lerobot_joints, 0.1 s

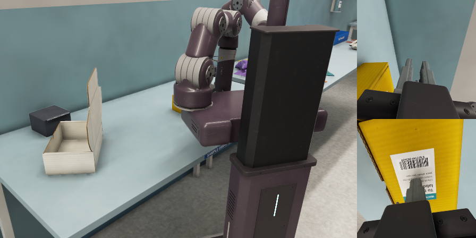R joints -21 55 -13 99 0 39 -95, 491 -23 99, 1 0 -100, 89 45 1, 0. L joints -47 30 54 104 76 -91 84, 419 119 169, 88 48 -2, 12 -19 98, 18. Torso joints 701. Base. Camera -845 523 601, 87 -27 -42, -29 -96 3
{"right_j1.pos": -21.2, "right_j2.pos": 54.7, "right_j3.pos": -12.6, "right_j4.pos": 98.8, "right_j5.pos": -0.4, "right_j6.pos": 38.6, "right_j7.pos": -95.3, "right_grip.pos": 0, "left_j1.pos": -47.4, "left_j2.pos": 29.7, "left_j3.pos": 53.6, "left_j4.pos": 104.1, "left_j5.pos": 76.1, "left_j6.pos": -90.8, "left_j7.pos": 84.5, "left_grip.pos": 19, "t1.pos": 701.3, "forward.pos": 0.0, "left.pos": 0.0, "turn_left.pos": 0.0}

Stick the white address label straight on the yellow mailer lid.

{"right_j1.pos": -21.4, "right_j2.pos": 56.5, "right_j3.pos": -11.8, "right_j4.pos": 98.0, "right_j5.pos": -0.1, "right_j6.pos": 36.9, "right_j7.pos": -95.2, "right_grip.pos": 1, "left_j1.pos": -45.5, "left_j2.pos": 26.4, "left_j3.pos": 53.4, "left_j4.pos": 106.8, "left_j5.pos": 78.8, "left_j6.pos": -90.6, "left_j7.pos": 84.0, "left_grip.pos": 19, "t1.pos": 701.4, "forward.pos": -0.1, "left.pos": 0.0, "turn_left.pos": 0.0}
